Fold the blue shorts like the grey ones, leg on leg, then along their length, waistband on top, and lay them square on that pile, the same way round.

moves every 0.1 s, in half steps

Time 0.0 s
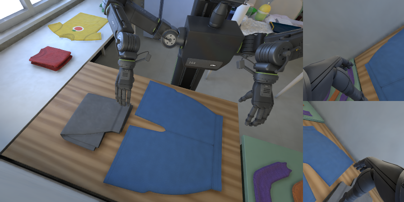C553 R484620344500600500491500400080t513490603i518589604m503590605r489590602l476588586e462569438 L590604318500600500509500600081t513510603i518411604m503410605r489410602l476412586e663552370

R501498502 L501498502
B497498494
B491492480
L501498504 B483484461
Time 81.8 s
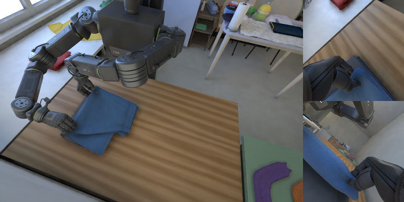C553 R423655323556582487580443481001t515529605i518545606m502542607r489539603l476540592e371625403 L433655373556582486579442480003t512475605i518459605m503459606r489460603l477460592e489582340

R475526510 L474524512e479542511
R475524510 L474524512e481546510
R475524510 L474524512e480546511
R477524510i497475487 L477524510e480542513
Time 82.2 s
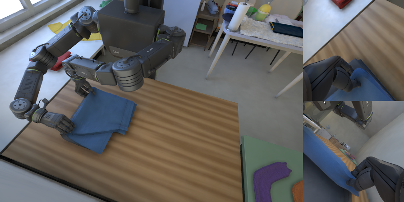C553 R418659324556582487580442481001t515529605i518545606m502542607r489539603l476540592e371626404 L429659374556581486579442480003t512475605i518459605m503459606r489460603l477460592e486588341

R477526510e499508504 L476526512e481542516
R475524510e499504504 L475524510e481540516
R475522510 L477522510e486538515
R483516508 L483516508
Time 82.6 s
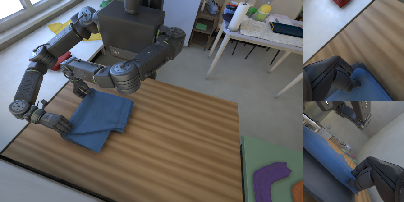C553 R414663326556582487580442481001t515529605i518545606m502542607r489540603l476540592e370627405 L425663376556581486579442480003t512475605i518459605m503459606r489460603l477460592e483595344

hold
R498504501 L497504503
hold
hold
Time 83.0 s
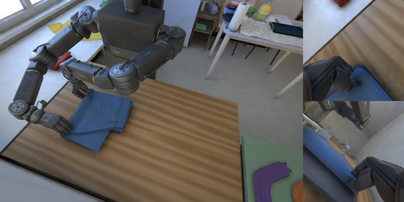C553 R413664326556582487580442481001t515529605i518545606m502542607r489540603l476540592e371627405 L423664376556582486579442480003t512475605i518459605m503459606r489460603l477460592e482597345

hold
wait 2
R499502502499502502500 L499502504501498502500
R495504503499502504500 L495504503501498504500e504520499
R493506504500500506500 L493506504e506528500
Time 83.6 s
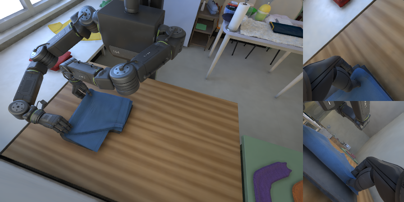C553 R413665326555582487580443481001t515529605i518545606m502542607r489540603l476540592e371627406 L423665376555582487580443480003t512475605i518459605m503459606r489460603l477460592e482597345

R493506504500500506500 L493506504500500506500e502526501
L495504505e502520501
R497502503
hold
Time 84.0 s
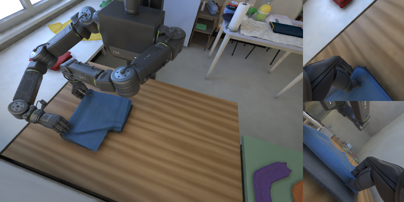C553 R412665327554583487581445481001t515529605i518545606m502542607r489540603l476540592e370627406 L422666377554583486581445480003t512475605i518459605m503459606r489460603l477460592e482601345

hold
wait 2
R500500500t503537479i497477488m503486492r501499499l500501500 L501500502t505460480i497521488m502512493
Rt500525489i499489495m502496496r500506500l498506501 Lt503472489i498509495m501503497r500495500l499495500
Rt498502498i500505499m500512500r500515500l499517501 Lt501494498i500492500m500486501r499486500l498482501
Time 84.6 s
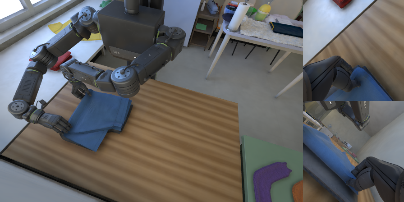C553 R411665327553584487581445481003t516530605i519546606m503545607r489544603l475543592e370627406 L422666377553583486581445480005t512474605i517456606m503457606r489456603l476457592e482601345

Rt497488500i499515499m501514499r500516500l500522500 Lt501508500i500483501m500483500r500481500l499479500
Rt497486500i499515499m501515498r500516500l502516499 Lt501510500i501483500m500487499r501487499l500486500
Rt498486500i499513499m501511498r501508499 Lt501511500i501486499m501490499r501491499l501494499
Rt499495500i500505500m500505499r501504499l501503499 Lt500505500i500493499l501496499
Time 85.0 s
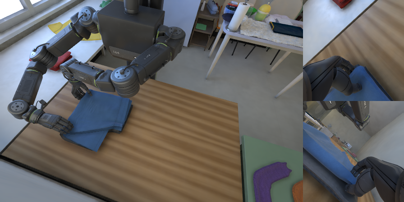C553 R411666327553584487581445481032t512517604i517563605m504561605r489560603l477562592e370627406 L422666377553583487581445480031t513483604i518438605m503440605r489439602l476439592e482601345

Ri500499500 Lt500501500m500497500r500498500
Ri500498500l500501500 Lt500499500
hold
Rt500501500 Li500501500
Li500502500
hold
R501498502501500502500 L502498501501500502500
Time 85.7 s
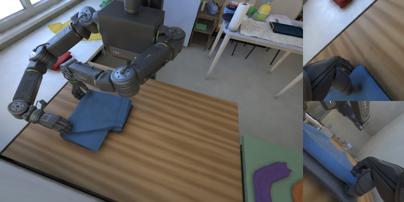C553 R411666326553584487581445481031t512518604i517561605m503562605r490561602l477563592e370627406 L422666377553584487581445480031t513483604i517439605m503439605r489438602l477437592e482601344

R501496502501500504500 L502496501501500504500
R504496501502500507500 L504496501502500507500
R502494501 L502494501e514516493
R499494502502500507500 L499494502502500507500e509520496
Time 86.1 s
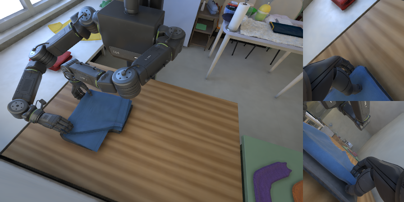C553 R411665326551585488583448480031t512518604i517561605m503562605r490561602l477563592e370626406 L421665377551585488583448480031t513483604i517439605m503439605r489438602l477437592e484601344

R495494505 L495494503e508526500
R490494508500500506500 L488496505500500506500e499516504
R483492510502500509500 L483494508502500509500
R477490510503500511500 L477492510503500511500
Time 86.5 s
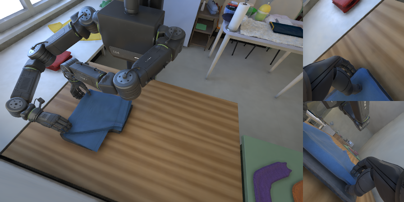C553 R409664327548587488585451480031t512518604i517561605m503562605r490561602l477563592e369625407 L419665377548587488585451479031t513483604i517439605m503439605r489438602l477437592e484604344

R472488511504500516500 L472488513504500516500
R470486513505500520500 L470486513505500520500
R470482513505500522500 L470482513505500522500
R470476511506500524500 L472476511506500524500
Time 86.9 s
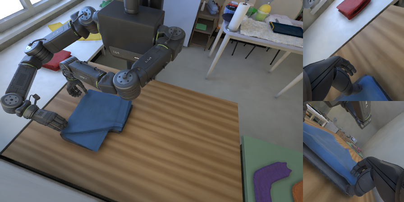C553 R404663329539592490589460478031t512518604i517561605m503562605r490561602l477563592e366621408 L414663379539592491589460478031t513483604i517439605m503439605r489438602l477437592e484605344

R472468511506500524500 L474470512506500526500
R479460509506500526500 L479460511506500526500
R483450508506500526500 L483450508506500526500
R490440506506500526500 L490440506506500524500
